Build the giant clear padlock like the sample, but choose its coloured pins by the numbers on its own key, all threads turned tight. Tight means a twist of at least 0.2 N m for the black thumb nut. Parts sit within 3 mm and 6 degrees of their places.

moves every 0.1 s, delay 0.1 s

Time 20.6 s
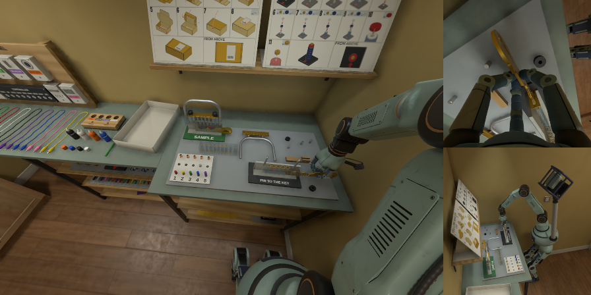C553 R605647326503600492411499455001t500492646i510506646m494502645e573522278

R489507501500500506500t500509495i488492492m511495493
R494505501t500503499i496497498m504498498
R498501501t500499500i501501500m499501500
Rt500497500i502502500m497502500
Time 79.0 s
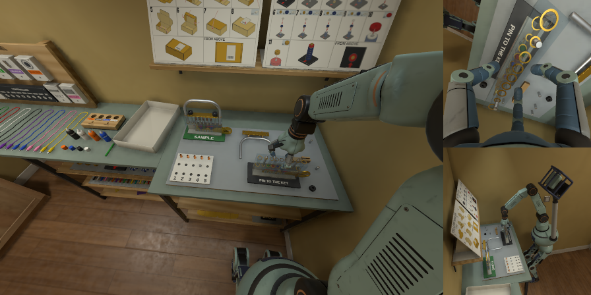C553 R561629332497600498513503599061t500457647i531519646m469520646e555512266

R500497500
R500489500t500501500i501500501
R502484502t500509500i493495500m508495500
R506484507t500511500i490494500m510494500
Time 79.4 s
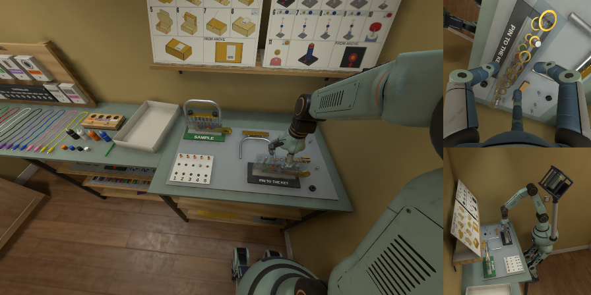C553 R561626332497600498513502599065t500459646i535520646m465521646e555512264

R513488517t500512500i490494500m510494500
R524493532501500499500t500511500i490494500m510494500
R532501542t500511500i490494500m510494500
R536511547t500502499i497498499m503498499
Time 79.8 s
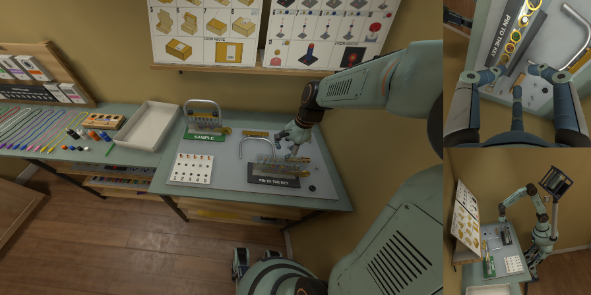C553 R569621343498600499513502599036t500474646i523513647m478514647e559516272

R536522547501500499500t500502500i498499500m502498500
R535533545501500498500t500502500i498499499m502498499
R530540539501500498500t500507499i493496498m507495498
R524545532t500501500i499500500m501500500
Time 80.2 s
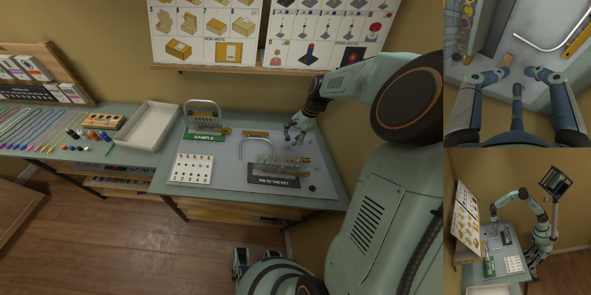C553 R582630360499600498513502599028t500478646i519511646m481511646e564527286

R518543522502500499500t500502499i497498499m504498499
R509535512t500500501i501501502m499501502
R503523504t500501500i499499500m501499500
R500510501t500505498i494497497m506496497
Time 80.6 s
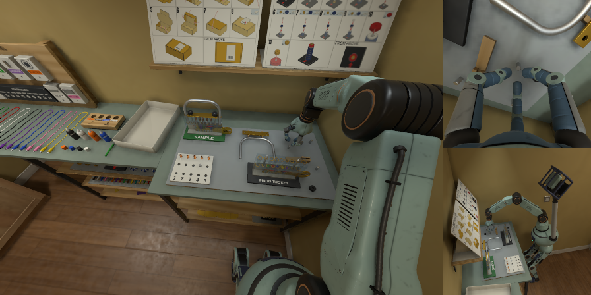C553 R590648370499600499513501599021t500481646i516509645m485509646e569540298

Rt500500501i500500501m499500500
Rt500499501
Ri503502502
hold
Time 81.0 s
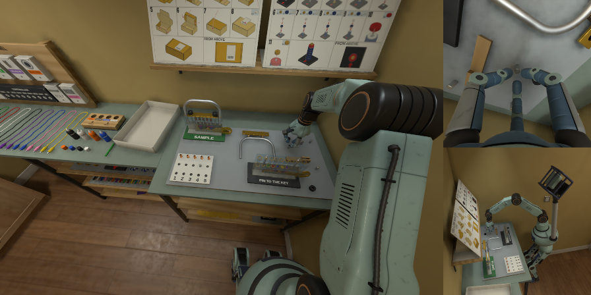C553 R590650371500600500513500599020t500482646i515509647m485509646e570542299

hold
R500506500
R500512500t500505500i496497500m503498500
R500515500
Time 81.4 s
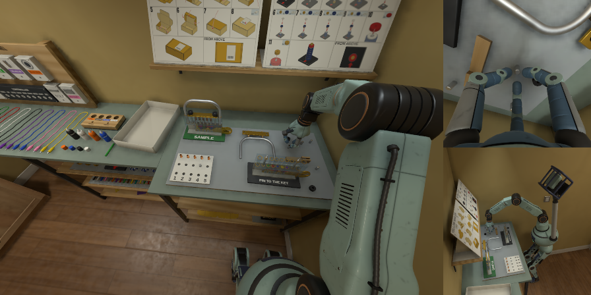C553 R590652371500600500513500599021t500481646i516510647m484509646e570542300

R500513500t500505500i496497500m504498500
R500507500t500504500i496498500m504498500
R500502500t500501500i499500500m501500500
Rt500504498i494497497m504498498
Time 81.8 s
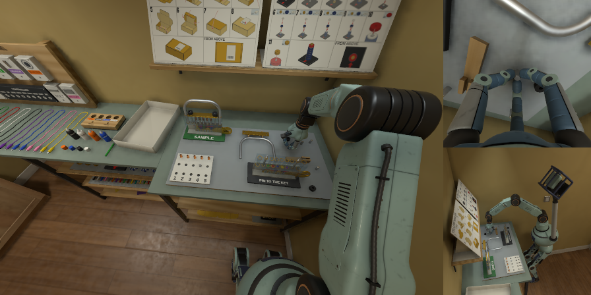C553 R590656371500600500513500599011t500488647i512506647m488507646e570544301

Rt500508496i489494494m510495495
Rt500511494i485491490m514492491
Ri486492492
R500498500500499500500m513493492
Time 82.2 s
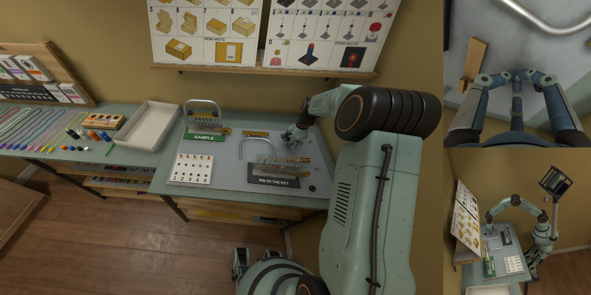C553 R590656371500600500513500599007t500490645i510505646m489506645e570544301

R499490499500497500500i487493492
R496480497500493500500
R487468489500484500500
R479461482500475499500
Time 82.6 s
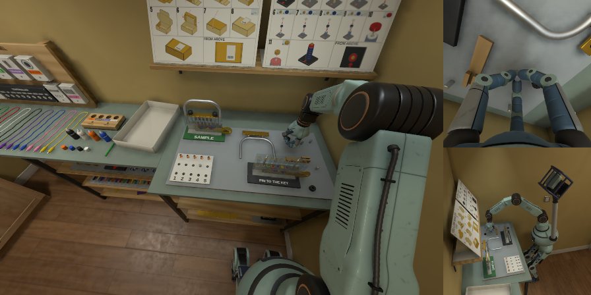C553 R589650369500600500504500600007t500490645i510505646m489506645e569542299

R474460477500468499500
R472464474499464500500
R471468473499463500500
R471471472499462500500
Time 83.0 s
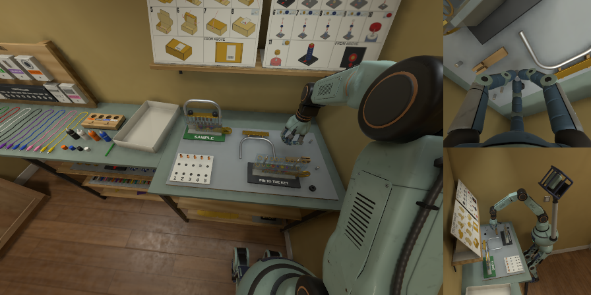C553 R576631358500600501449499586007t500490645i510505646m489506645e561524284

R470475471499462500500
R468477469499462500500
R467479466499463500500
R466482464499465500500
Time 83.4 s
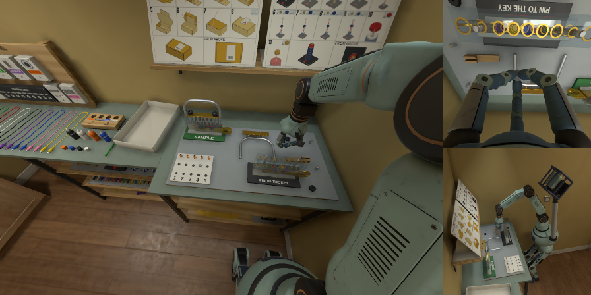C553 R564622346500600501414500551007t500490645i510505646m489506645e556516273

R469488466499472500500
R474494472499480500500
R485502483499489500500
R494507493499496501500
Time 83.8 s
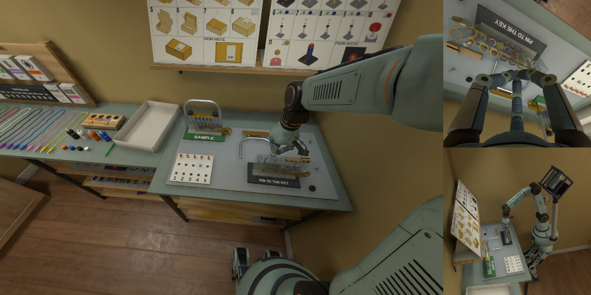C553 R551618332501600501401501513007t500490645i510505646m489506645e552509258

R498505498500499501500
hold
hold
R500500500499500500500
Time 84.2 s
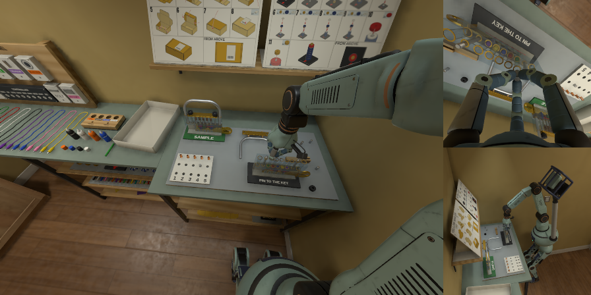C553 R550619331500600501401500512007t500490645i510505646m489506645e552509258

hold
hold
hold
R500501500
R501502499
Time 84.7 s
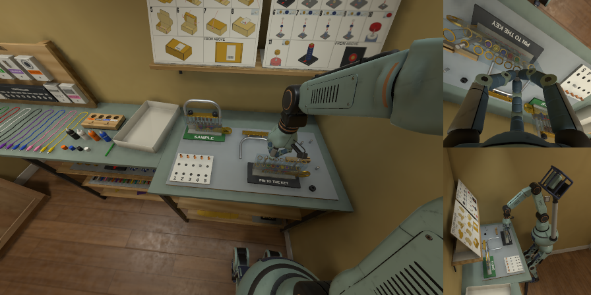C553 R550619331500600500401500512007t500490645i510505646m489506645e552509258

R502504499
R501505499
R500505500
R500504500
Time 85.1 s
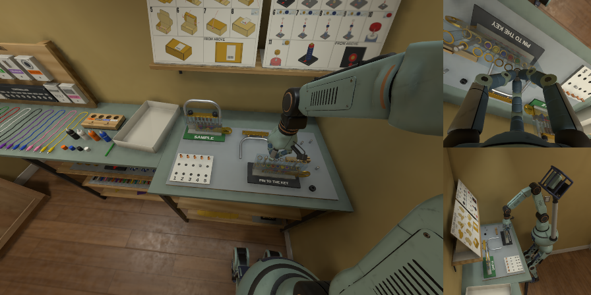C553 R551621331500600500401500512007t500490645i510505646m489506645e552509259

R500504500
R500504500
R500504501
hold
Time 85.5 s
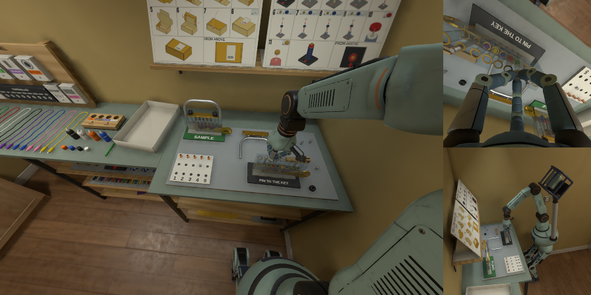C553 R551623331500600500401500512007t500490645i510505646m489506645e552510260

hold
hold
Rt500505498i493497496m507497497
Rt500501500i499500500m501500500
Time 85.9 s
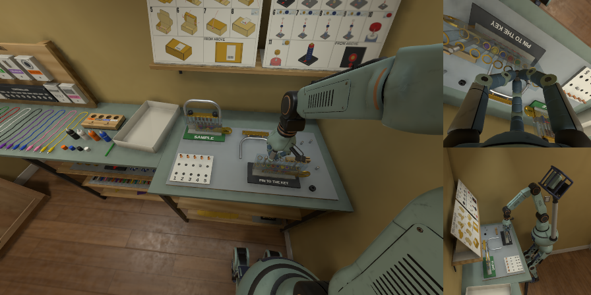C553 R551623331500600500401500512007t500490645i510505646m489506645e552510260

Rt500498500i502501500m498501500
Rt500497500i503501500m497501500
Rm498501499
hold
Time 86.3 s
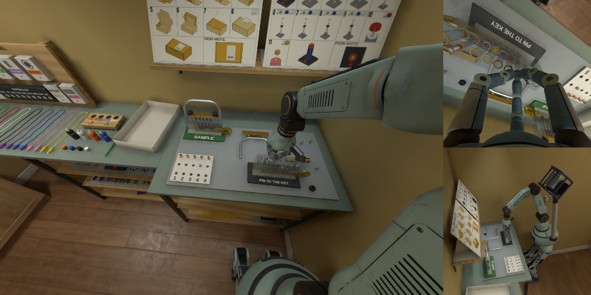C553 R551623331500600500401500512012t500487646i512507646m487507646e552510260

Rt500498500i502501500m500501500
Rt500497500i502502500m499501501
R500496500t500496500i503502500m498502501
R501489500t500497501m498501501
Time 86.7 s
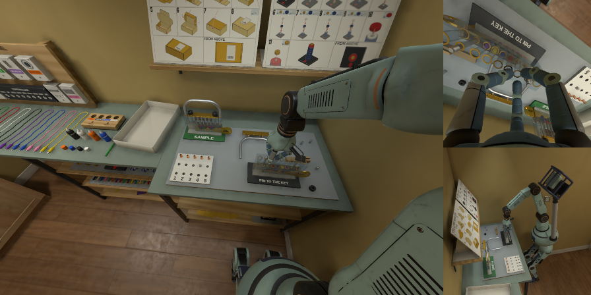C553 R551623331500600500401500512017t500484646i514508646m486508646e552510260

R507485501500501500500t500498501i502501501
R517486503500502500500
R532490507500503500500
R548495510500505500500
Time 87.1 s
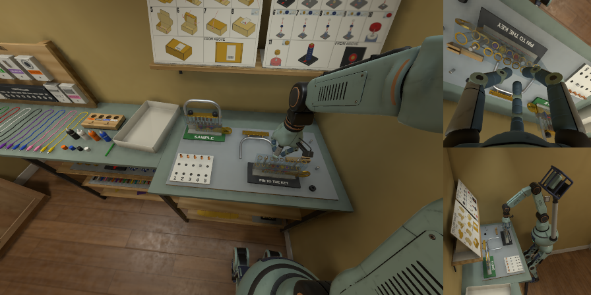C553 R556617332500600500401500514021t500481647i517509647m484509646e553509258

R559502511500508499500
R564509510500509499500
R563516508500509499500
R562523507500510499500
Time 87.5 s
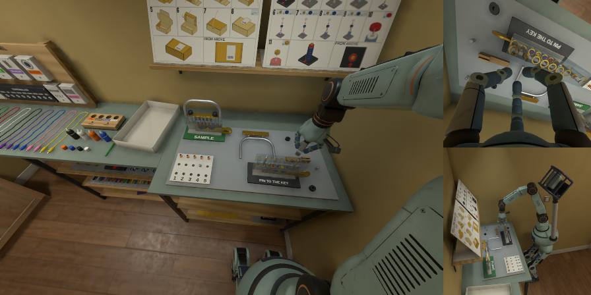C553 R581619336500600500403500526021t500481647i517509647m484509646e559512263

R559530505500510499500
R554536503500510499500
R548543501501509499500
R538546499501507499500
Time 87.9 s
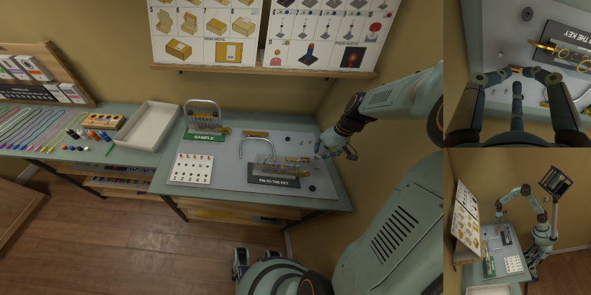C553 R606633338499600500408500540021t500481647i517509647m484509646e570519274

R525542497500505499500
R512533498
R504520499
hold
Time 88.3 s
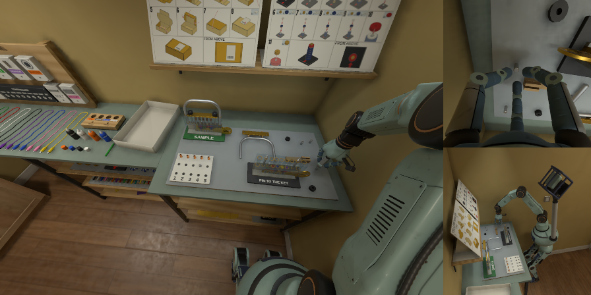C553 R616650337500600500411500545021t500481647i517509647m484509646e580529283

hold
R499500500
R499501500500501500500
hold
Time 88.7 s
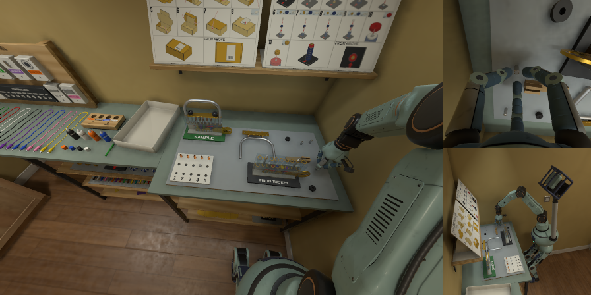C553 R616650337500600500411500546021t500481647i517509647m484509646e580529283

R500500500
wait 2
R500506501
R500512502t500506500i495497500m504498500
R500514502
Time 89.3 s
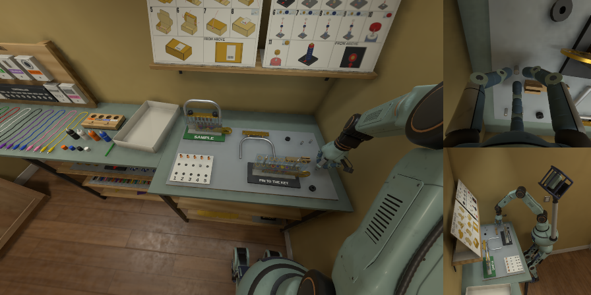C553 R616651337500600500411500546021t500481647i517509647m484509646e580529284

R500512501t500506500i495497500m504498500
R500507500t500502499i497499499m502499499
Rt500506497i492496496m507496496
Rt500510495i487493492m512493493
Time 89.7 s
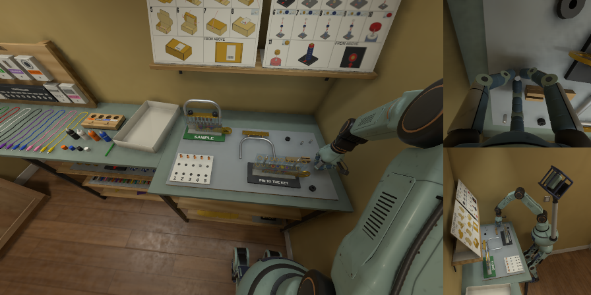C553 R616656338500600500411500546011t500488647i512507647m488507647e581532286

R500500500t500512494i485491491m515491492
Rm514492492
Rt500510495i486492492
R500499500
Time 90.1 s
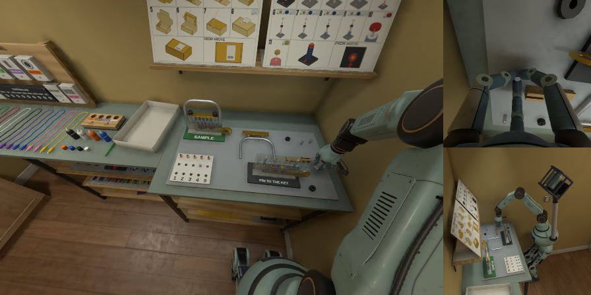C553 R616656338500600500411500546007t500490646i510505646m490506646e582532286

R499491501
R496480502
R487469504
R477460506
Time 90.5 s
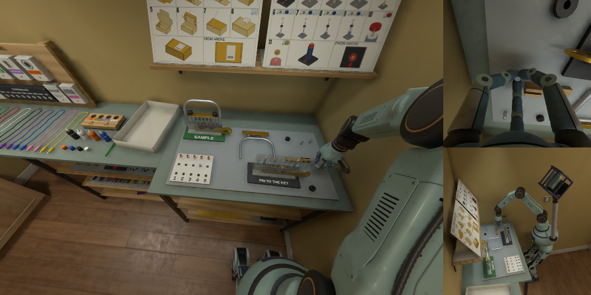C553 R615652338500600500411500546007t500490646i510505646m490506646e580530285

R466456506
R458456503
R453462499
R449466497
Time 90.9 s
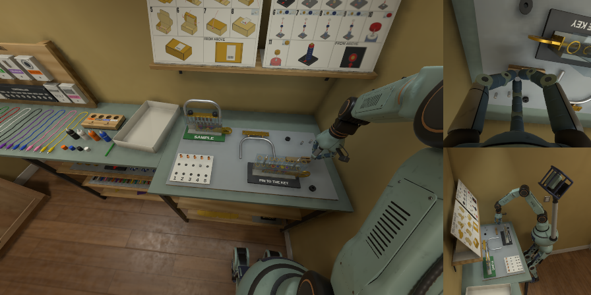C553 R599632340501600500411501546007t500490646i510505646m490506646e567518274

R445472493
R443477489500500501500
R443483486
R445489484
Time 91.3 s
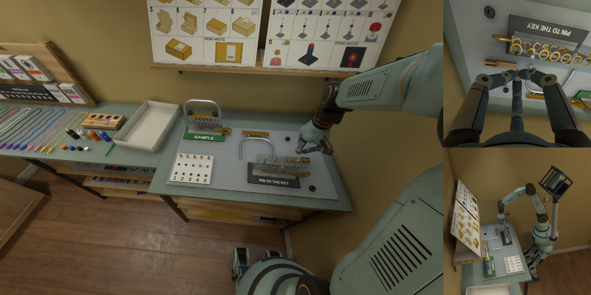C553 R578621337501600500411501546007t500490646i510505646m490506646e559513265

R453494485
R465499488
R479504492
R491507497
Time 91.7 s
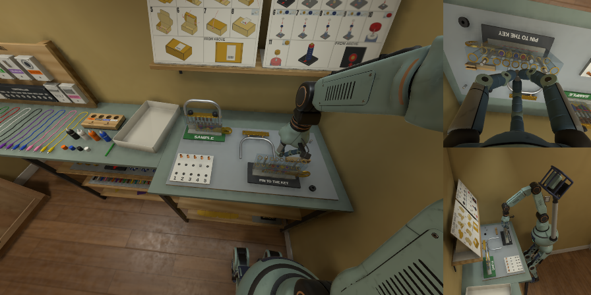C553 R557618331501600500411501546007t500490646i510505646m490506646e553509257

R497505499
hold
R500500500
hold
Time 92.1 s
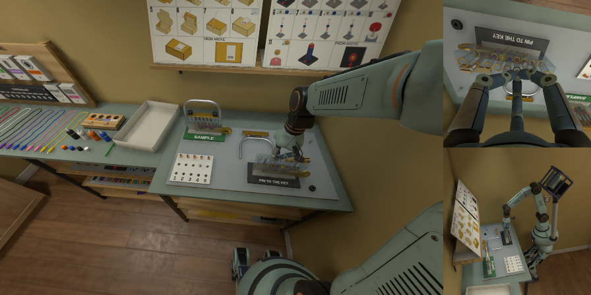C553 R555620330500600500411500546007t500490646i510505646m490506646e553509257

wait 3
R501501500
R501503500
R501505500
R500505500
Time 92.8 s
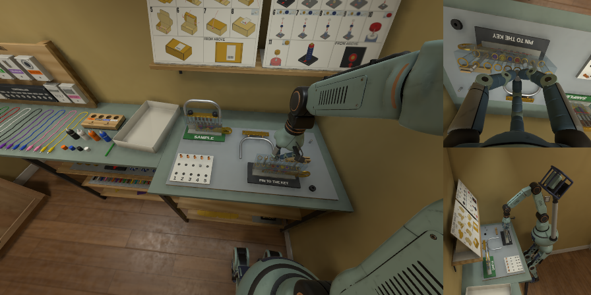C553 R555620330500600500411500546007t500490646i510505646m490506646e553509258

R500505501
R500504501
R500504500i486494492
R500504500
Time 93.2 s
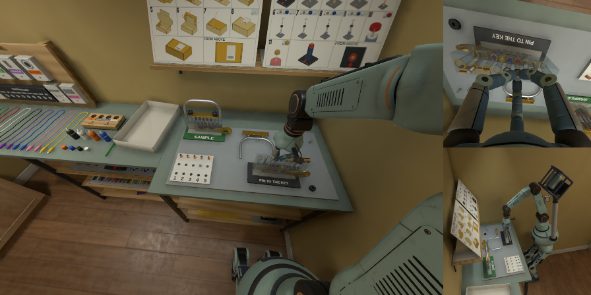C553 R556622330500600500411500546007t500490646i510505646m490506646e553510259

R500503500
hold
hold
Rt500508496i489495494m511494494
Rt500503499i496498498m504498498
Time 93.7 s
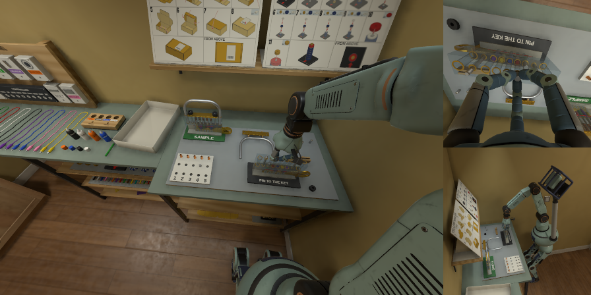C553 R556624330500600500411500546007t500490646i510506646m490506646e553510260

Rt500499500i501501500m499501500
Rt500497500i503502500m497502500
Rt500496500i503502500
Rm498501500
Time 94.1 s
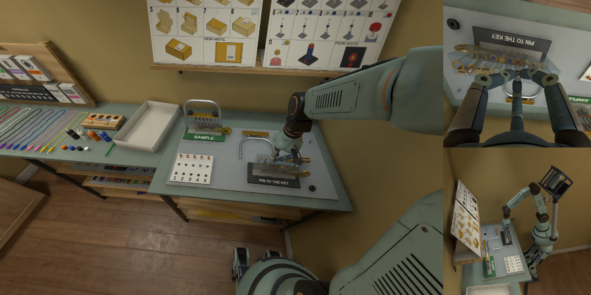C553 R556624330500600500411500546013t500487646i513507646m487508646e553510260

Rt500497500
Ri501501500
R500499500t500497500i503501500m498501500
R500493500
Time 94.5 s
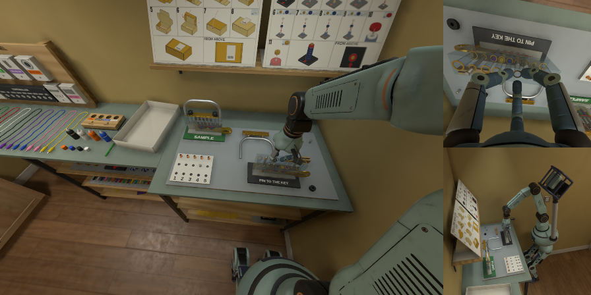C553 R556623330500600500411500546017t500483646i514508646m486508646e553510259

R502488501t500498500
R508492506m499501501
R517499514
R528504524
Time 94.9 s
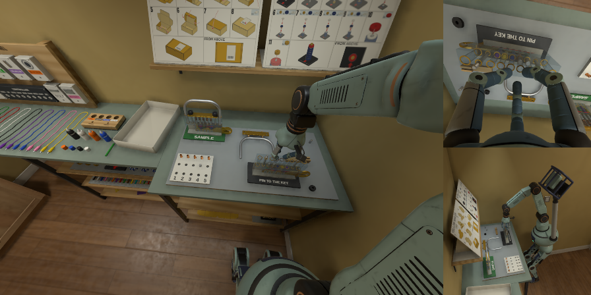C553 R558620332500600500411500546021t500482646i516509646m484509646e554509259

R536507531t500499501
R541510536
R544512538
R544514538
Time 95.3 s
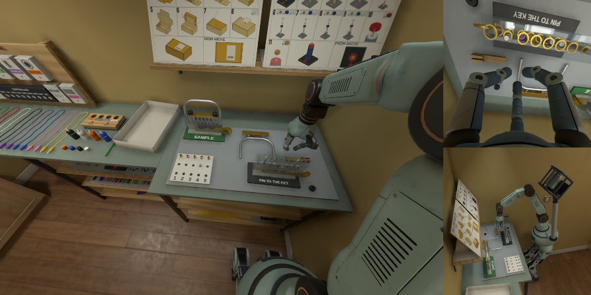C553 R577624348500600499411500546022t500481647i517509646m484510647e560518275

R543516537
R543519537
R542522536
R540526535
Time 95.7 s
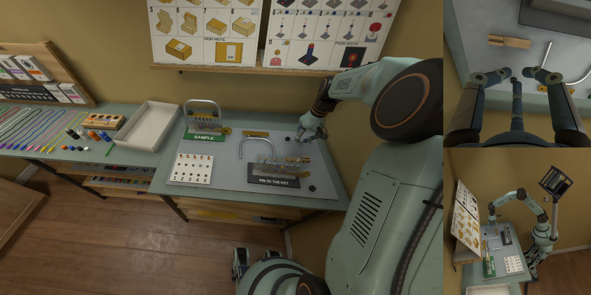C553 R593631362499600499411500546022t500481647i517509646m484510647e568528287

R538530534
R531530527
R522529519
R512524511
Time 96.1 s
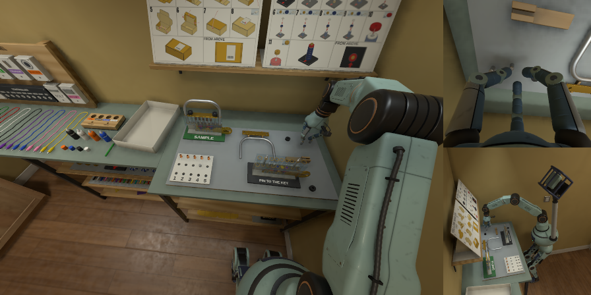C553 R609645376499600499411500546022t500481647i517509646m484510647e579549302

R504519505
R500510501
hold
R500500500
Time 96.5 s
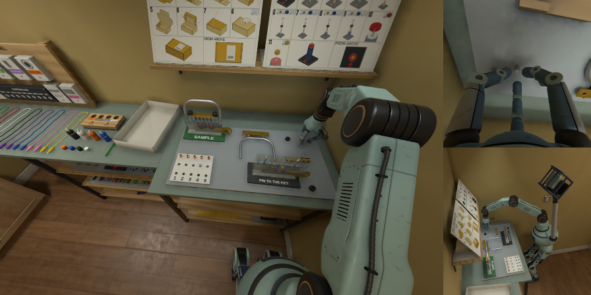C553 R610650377500600500411500546022t500481647i517509646m484510647e580552304

hold
hold
R500506501
R499512501t500506500i496498501m505497500
R499514501
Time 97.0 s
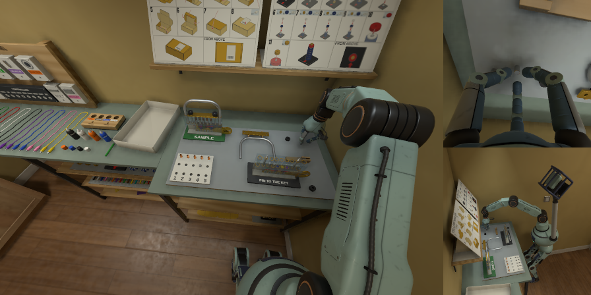C553 R610653377500600500411500546020t500482647i516509647m485509647e580554304

R500512500t500506500i495498500m505497500
R500507500t500503499i496498499m503498499
Rt500507497i492495496m508495496
Rt500503499i496498498m504497498
